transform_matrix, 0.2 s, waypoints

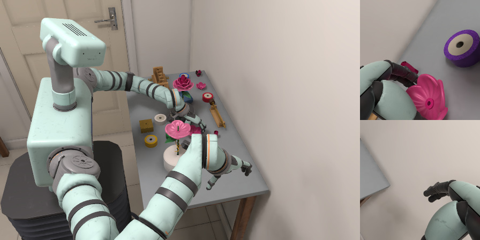R 479 -312 1108, 0 0 -100, 97 26 0, 81, tips 13 -20 98, 18 98 99, 3 98 100. L 519 155 841, 0 1 -100, -96 29 0, 68, tips 13 1 105, 17 -80 105, 4 -78 105. Base. Camera 237 -749 1754, 17 73 -67, 97 -22 1
right matrix: -0.256 0.967 0.003 0.479 0.967 0.256 -0.003 -0.312 -0.004 0.002 -1.000 1.108; gripper: 0.081; thumb: 0.013 -0.020 0.098; index: 0.018 0.098 0.099; middle: 0.003 0.098 0.100
left matrix: -0.295 -0.956 0.002 0.519 -0.956 0.295 0.008 0.155 -0.008 0.001 -1.000 0.841; gripper: 0.068; thumb: 0.013 0.001 0.105; index: 0.017 -0.080 0.105; middle: 0.004 -0.078 0.105
base: 0.000 0.000 0.000

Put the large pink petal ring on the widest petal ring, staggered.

right matrix: -0.256 0.967 0.003 0.479 0.967 0.256 -0.003 -0.312 -0.004 0.003 -1.000 1.108; gripper: 0.080; thumb: 0.013 -0.020 0.099; index: 0.018 0.099 0.099; middle: 0.004 0.099 0.100
left matrix: -0.297 -0.955 -0.001 0.519 -0.955 0.297 0.009 0.155 -0.008 0.004 -1.000 0.888; gripper: 0.052; thumb: 0.013 -0.002 0.105; index: 0.017 -0.077 0.106; middle: 0.003 -0.078 0.105
